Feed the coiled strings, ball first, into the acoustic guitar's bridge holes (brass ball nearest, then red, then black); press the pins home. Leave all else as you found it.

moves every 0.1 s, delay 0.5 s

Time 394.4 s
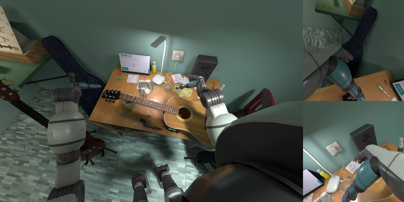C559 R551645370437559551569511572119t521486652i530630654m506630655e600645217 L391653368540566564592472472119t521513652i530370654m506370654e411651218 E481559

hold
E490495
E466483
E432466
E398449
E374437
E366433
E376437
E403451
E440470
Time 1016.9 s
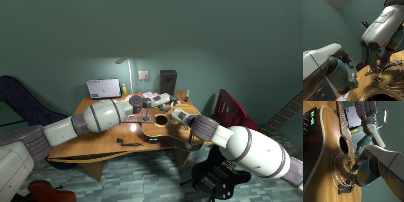C540 R541633361531578555427482566000t521545653i524574655m508555593e643607259 L532626381566571525434570474005t524460633i527424635m508446593e388594297 E494540

R500496500t499492501
R500495501
R499495501i500499500
R498495500t500499500
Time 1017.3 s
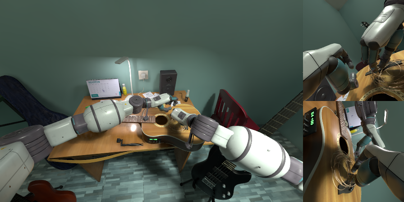C540 R541632361531578555427482566000t522544653i524575655m508555593e643607259 L532626381566571525434570474005t524460633i527424635m508446593e388594297 E494540

R497494499t500502500
R497493498t501505499
R497492498t501506499
R497492498
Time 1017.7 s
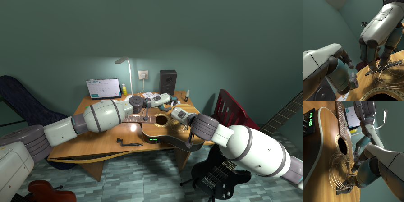C540 R540631361531578555427483566008t521537654i524575655m508555593e643607260 L532626381566571525434570474005t524460633i527424635m508446593e388594297 E494540

R496492497
R495492495t500501500
R494492493
R495493494
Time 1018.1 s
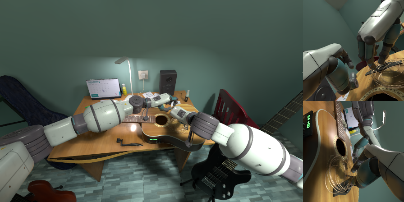C540 R540629361531578555427483566007t521537654i524574655m508555593e642607261 L532626381566571525434570474005t524460633i527424635m508446593e388594297 E494540

hold
hold
hold
R501501501500498499500t500501500i500499500
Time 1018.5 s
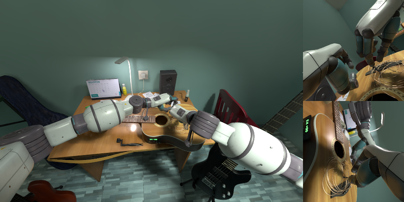C540 R538626360531578555427482566003t522541653i524574655m508555593e641607263 L532626381566571525434570474005t524460633i527424635m508446593e388594297 E494540

R503502501500496498500t500502500
R505503501500495498500
R505503501500495498500
R505503501500495498500
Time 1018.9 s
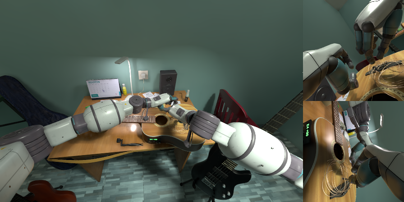C540 R537623358531578555427483566003t522541653i524574655m508555593e641607263 L532626381566571525434570474005t524460633i527424635m508446593e388594297 E494540

R504502502500496498500
hold
R501501500500499500500
hold
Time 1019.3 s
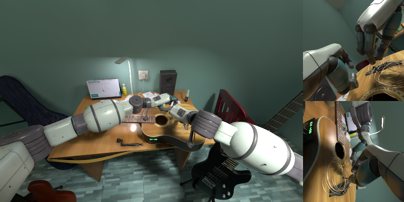C540 R538624359531577556424484563001t522543653i524573655m508555593e643605263 L532626381566571525434570474005t524460633i527424635m508446593e388594297 E494540

R500500500
hold
hold
hold
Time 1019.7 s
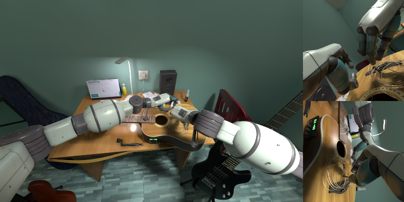C540 R539625359530576558421486559000t522543653i524573655m508555593e645602262 L532626381566571525434570474005t524460633i527424635m508446593e388594297 E494540

R502503502e502497501
R503507505
R504509506
R503508506
R503507505
R502506504
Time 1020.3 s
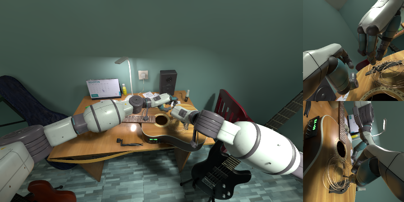C540 R539625359529576558420486559000t522543653i524573655m508555593e646602261 L532626381566571525434570474005t524460633i527424635m508446593e388594297 E494540

R502505504
R502504503
R502504503
R502504503
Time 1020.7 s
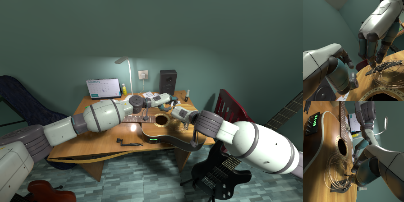C540 R541628361529576558421486559000t522543653i524573655m508555593e646601261 L532626381566571525434570474005t524460633i527424635m508446593e388593297 E494540

R501504503
R501504503
R501503502
hold
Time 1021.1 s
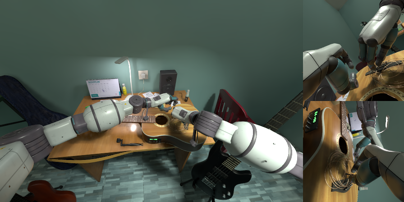C540 R541630363529576558420486559000t522543653i524573655m508555593e646601261 L532626381566571525434570474005t524460633i527424635m508446593e388593297 E494540

hold
Rt499499500
hold
hold
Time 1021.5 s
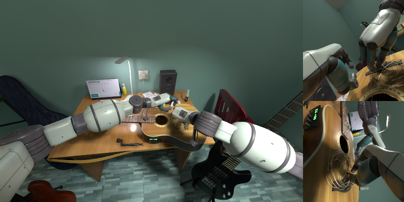C540 R542631364529576558420486559000t522543653i524573655m508555593e646602260 L532626381566571525434570474005t524460633i527424635m508446593e388593297 E494540

hold
Rt500501500i500498500
Rt500504500i500495500
Rt500505500i501494500
